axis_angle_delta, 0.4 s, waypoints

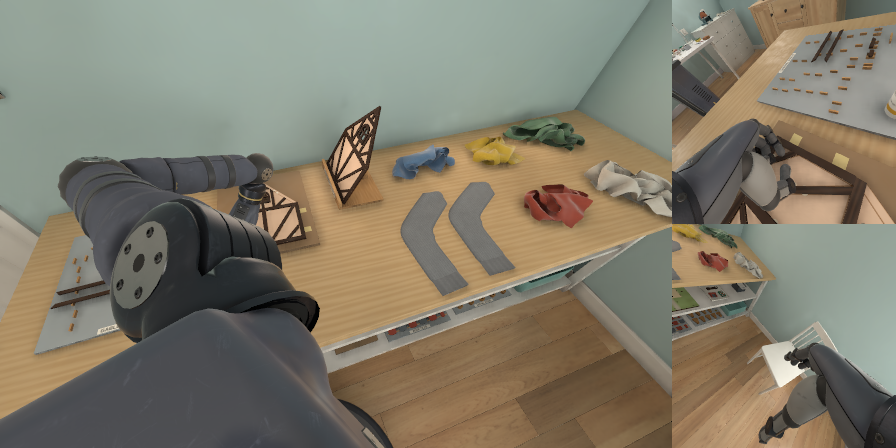R 324 -487 409, 0 0 -100, 100 0 0, 96, tips 15 -12 123, 21 106 124, 4 106 125, -13 107 122, -28 104 102. L 143 614 32, -5 26 -96, 83 55 11, 5, tips 17 -33 106, 18 -62 108, 6 -43 74, -10 -40 66, -21 -39 60. Base. Head 55 50. Camera 95 63 654, 37 52 -77, 82 -58 0

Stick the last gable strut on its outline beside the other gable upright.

right position: -0.1 -0.1 0.0
left position: -1.1 2.2 1.3; rotation: 0.38 -0.41 0.83 29.7; gripper: 0.5; thumb: 0.0 0.1 0.0; index: 0.0 0.1 0.0; middle: 0.0 0.0 0.0; ring: 0.0 0.0 0.0; little: 0.0 0.0 0.0
base: 0.0 0.0 0.0
head: -1.0 -0.1
